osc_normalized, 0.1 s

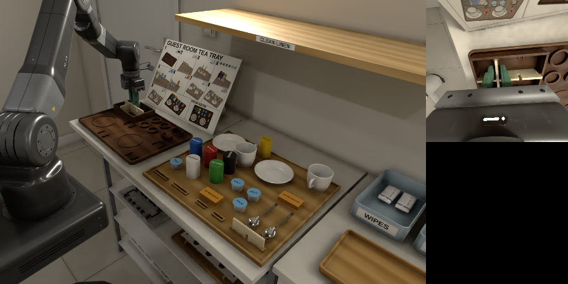R 596 321 899, -1 0 -100, -10 -100 0, 15. Base. Camera -119 -700 1459, 66 54 -52, 65 -76 4

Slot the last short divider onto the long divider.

[-0.004, -0.013, 0.074, -0.001, 0.001, -0.007, 0.73, 0.000, 0.000, 0.000]
